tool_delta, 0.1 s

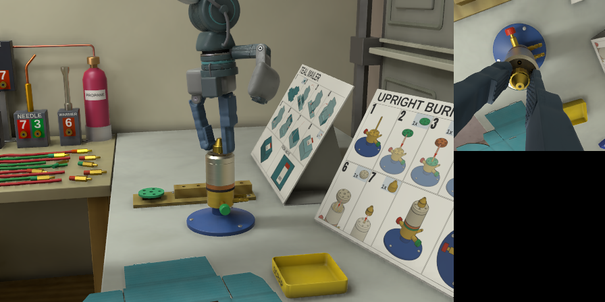R -5 270 1021, 7 100 -4, 90 -8 -43, 25. Base. Camera 427, 0 26 96, 100 1 0

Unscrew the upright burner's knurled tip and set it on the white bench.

R506499499500505447475 B500500500
